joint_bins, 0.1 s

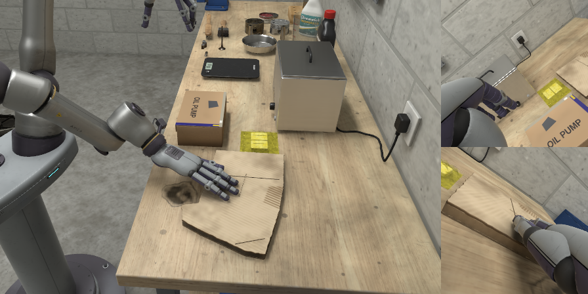R joints -32 56 99 -112 40 126, 628 102 868, 25 0 -97, 97 -1 25, 37, tips 61 114 82, 34 161 102, 6 175 105, -23 164 102. L joints -17 -5 95 -41 64 37, 425 351 1196, 0 0 -100, -96 -30 0, 106, tips 17 12 136, 28 -115 137, 5 -116 138, -18 -116 134. Camera 975 -512 1536, -33 73 -60, 91 42 0

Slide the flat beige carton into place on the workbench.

128 126 132 127 129 130 54 128 128 128 128 128 128 128 128 128 128 128 128 128 128 128 128 128 128 255 128 128 128 128 128 128 128 128 128 128 128 128
